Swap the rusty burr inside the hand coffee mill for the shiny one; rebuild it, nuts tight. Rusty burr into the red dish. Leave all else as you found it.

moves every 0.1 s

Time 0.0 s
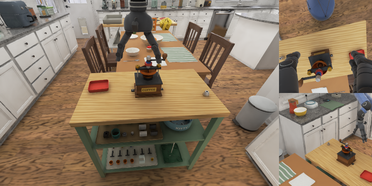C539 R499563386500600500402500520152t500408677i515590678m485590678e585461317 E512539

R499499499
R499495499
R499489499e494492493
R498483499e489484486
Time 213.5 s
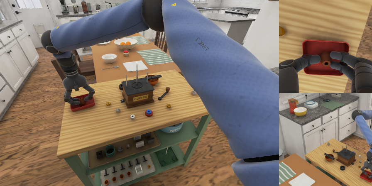C538 R415630391500600500409499459026t500475660i515522660m485524661e517513361 E497538

Rt500506497i500496499m500495498
R500497499t500499500i500501500m500501500
R500495499t500497500i500502500m500502500
R500491499t500496500i500504500m500504500
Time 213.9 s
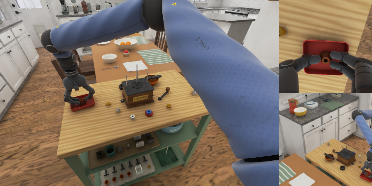C538 R415629391500600500409499459027t500474659i515523660m485524661e517513361 E497538

R500486499t500495500i500506500m500505500
R501476499
R503465500m500502499
R507455500501498500500t500500499e503464485
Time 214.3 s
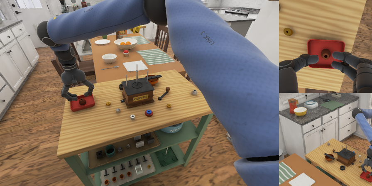C538 R416620391499600500409499459036t500469659i515528660m485529661e519508359 E497538

R511450500501497500500e506454480
R517448501501496500500e514459483
R524451503500495500500e523468489
R531457504500493501500e531473492
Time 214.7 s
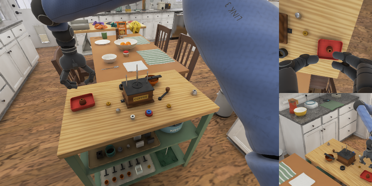C538 R423599392499600502412500453036t500470658i515529660m485529660e525490352 E497538

R537461504500491501500e537474492
R542467504501490501500
R544470505501489501500
R547475505501488501500
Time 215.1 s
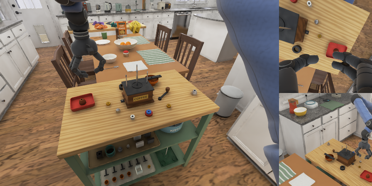C538 R438586394497600503418499442036t500470658i515529660m485529660e544479349 E497538

R549480506501488501500e547485493
R551484506501488501500e548487492
R550487505500488501500e548491492
R551490505500487502500e549495491
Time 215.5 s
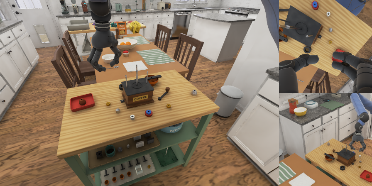C538 R462577397493600504432498427036t500470658i515529660m485529660e566473345 E497538

R552493506501487502500e549497491
R552495506501487502500e549501492
R552497506501488501500e549508495
R552500506500487502500e548510494
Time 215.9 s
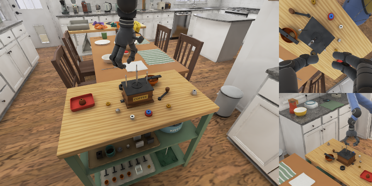C538 R485575401489599504447497415036t500470658i515529660m485529660e588473341 E497538

R552501506500487502500
R552502506500487502500
R552504505500487501500
R551506506500488501500e537507487
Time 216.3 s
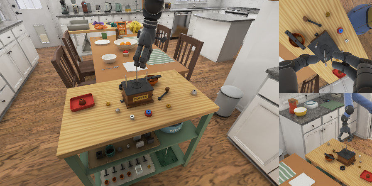C538 R507577403485599501466496406036t500470658i515529660m485529660e608476336 E497538

R550508507500488502500e535507486
R551509506500487502500e534509487
R551511506500487502500e533511488
R550512506500488502500e531513490
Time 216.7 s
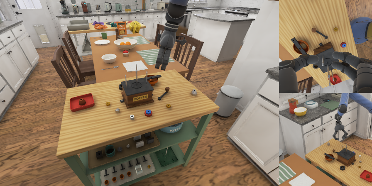C538 R529582407481598498484495401036t500470658i515529660m485529660e623479329 E497538

R549514506500488501500e530518493
R549516506500488501500e528520495
R548518506500488501500e528527498
R547519505500489501500
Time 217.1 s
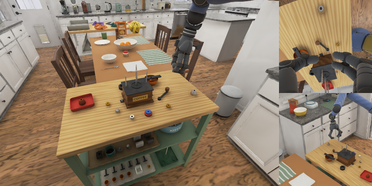C538 R551589410479598494503495400036t500470658i515529660m485529660e636488326 E497538

R547521505499489501500
R545524505499489501500
R543527505499489501500
R541530505500489501500e513522503
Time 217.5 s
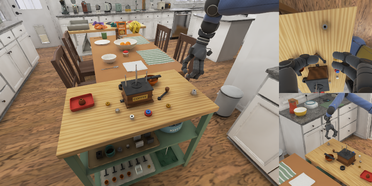C538 R571600412478597489519494402036t500470658i515529660m485529660e643495325 E497538

R538533505500490501500e514528506
R533539503499492501500
R526539503500494501500
R515534501500496500500
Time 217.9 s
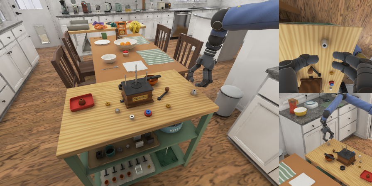C538 R585616414477596486532493405036t500470658i515529660m485529660e648506327 E497538

R507525499e504520507
R503515499e505520506
R501507499e504515504
Re501508503
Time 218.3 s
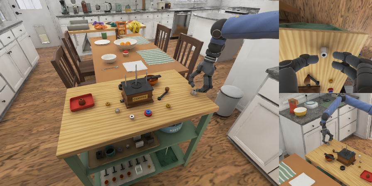C538 R588625414477596485533493406036t500470658i515529660m485529660e650512328 E497538

hold
hold
hold
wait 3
R498498499
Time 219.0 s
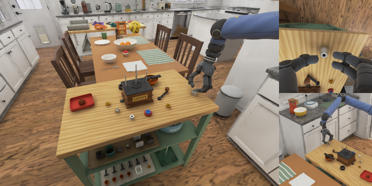C538 R588625414478596485533493406036t500470658i515529660m485529660e650513328 E497538

hold
hold
hold
R499505501500499500500t500495500i500505500m500505500
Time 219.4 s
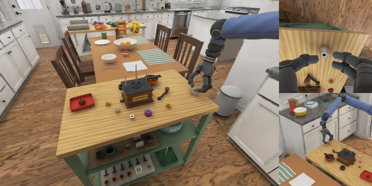C538 R588625414478596485533493406037t500470658i515529660m485529660e650513328 E497538

R499511502
R499517502
R499518500
R499512499
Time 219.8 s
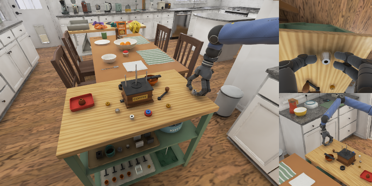C538 R587632415478596485534493406046t500465658i515533661m485534660e650516331 E497538

R500505498
R499501499
hold
hold
hold
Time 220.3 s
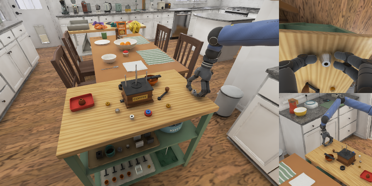C538 R587633415478596485534493406046t500465658i515533661m485534660e650517331 E497538

Rt500503500i500495499m500496500
Rt500510500i500488499m500488500
Rt500510500i500488500m500488500
Rt500512500i500488500m500488500
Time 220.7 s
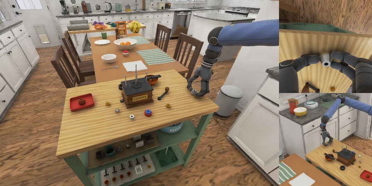C538 R587633415478596485534493406029t500473658i515524660m485525660e650517331 E497538

Rt500499500i500497500m500497500
Rt500502497i500496497m500497497
Rt500508494i500492494m500492494
Rt500510494i500492495
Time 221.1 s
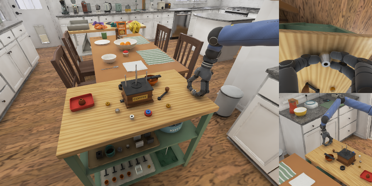C538 R587633415478596485534493406026t500473658i515522660m485522660e650517331 E497538

R499497499t500513495i500489496m500490496
R499491498m500489496
R497482498
R489470498i500488494
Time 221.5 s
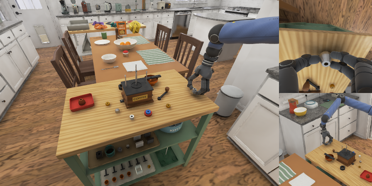C538 R587629415477596485534493406026t500474658i515522661m485522661e650516330 E497538

R480461497t500513494m500488495e491482500
R470458497t500515493i500486493m500487494e487480502
R464459495t500516492i500485492m500485493e485481504
R461462495t500517491i500484492m500485492e483483506
